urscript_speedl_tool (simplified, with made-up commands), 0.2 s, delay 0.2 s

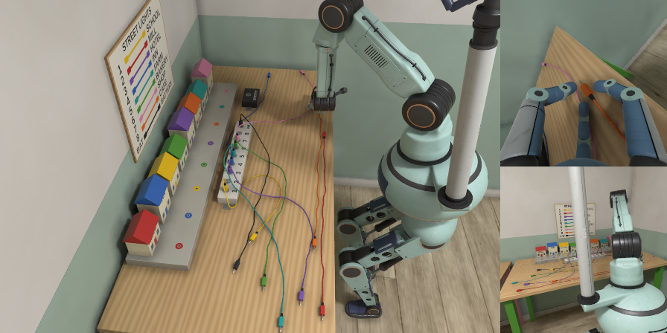R 268 1006 1433, 10 57 81, -8 82 -57, 34, tips 0 -21 147, 22 14 147, -24 14 147. Base. Camera 1790, -1 69 72, 100 2 0

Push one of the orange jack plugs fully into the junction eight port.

speedl(in_tool([0.000, 0.000, 0.000, 0.00, 0.00, 0.00]), a=5)
rq_move(200)
set_thumb([0.000, 0.000, 0.000])
set_index([-0.009, -0.008, 0.001])
set_middle([0.010, -0.007, 0.002])
set_base([0.000, 0.000, 0.00])
